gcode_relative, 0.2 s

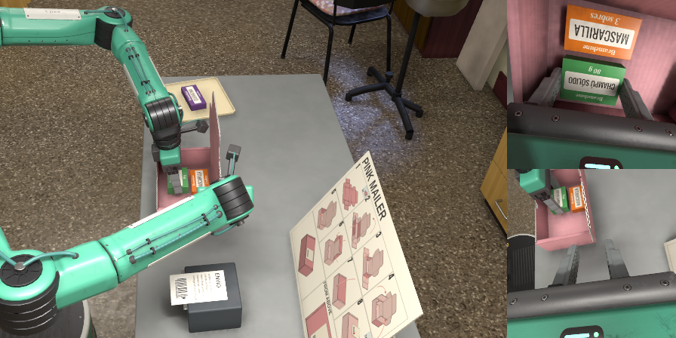R 665 -250 982, 6 73 -68, 100 -9 -1, 35. L 588 -9 831, 14 -1 -99, -7 -100 0, 76. Base. Camera 512 -1129 1847, 18 73 -66, 98 -20 5

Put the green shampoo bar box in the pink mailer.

T2 G91 G1 X0.0 Y0.0 Z-6.3 A0.0 B0.0 C0.0 S74.3
